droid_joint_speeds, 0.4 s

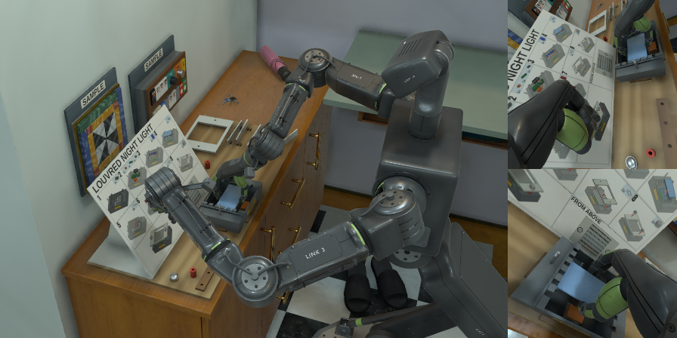R joints 94 25 -111 108 48 -71 98, 500 -57 52, 0 0 -100, 100 -4 0, 50, tips 15 13 124, 23 78 125, 7 78 125, -10 42 56, -22 42 51. L joints 68 38 -51 78 86 -78 -31, 573 176 144, 0 0 -100, -46 89 0, 0, tips 21 -44 80, 18 -46 124, 6 -44 74, -10 -40 66, -23 -39 60. Torso joints 354. Base. Camera 60 1225 1181, 22 -76 -61, -96 -29 2

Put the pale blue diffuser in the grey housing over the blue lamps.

[0.00, 0.00, 0.00, 0.00, 0.00, 0.00, 0.00, 0.34, 0.001, -0.031, 0.001, 0.001, 0.029, 0.001, 0.000, 0.029, 0.002, 0.001, -0.004, 0.005, 0.000, -0.004, 0.004, 0.00, 0.00, 0.00, 0.00, 0.00, 0.00, 0.00, 1.00, 0.000, 0.000, 0.000, 0.000, 0.000, 0.000, 0.000, 0.000, 0.000, 0.000, 0.000, 0.000, 0.000, 0.000, 0.000, 0.000, 0.000, 0.000, 0.000]
